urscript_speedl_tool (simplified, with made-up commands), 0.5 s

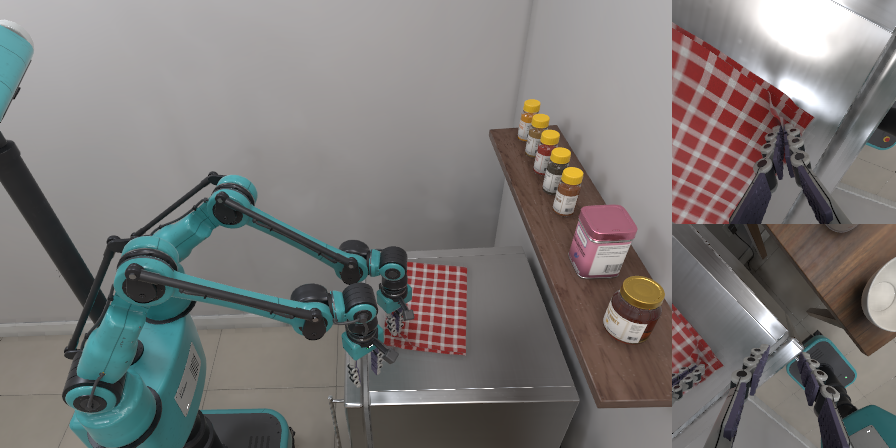R -26 1038 656, 0 100 0, -83 -1 -56, 44. L 60 1124 848, 0 100 0, -83 0 -55, 2. Camera 2005, -6 65 76, 100 9 0

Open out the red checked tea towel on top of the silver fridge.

right: speedl(in_tool([0.000, 0.000, 0.000, 0.00, 0.00, 0.00]), a=5)
right: rq_move(158)
left: speedl(in_tool([-0.001, -0.009, -0.027, 0.00, 0.00, 0.00]), a=5)
left: rq_move(253)
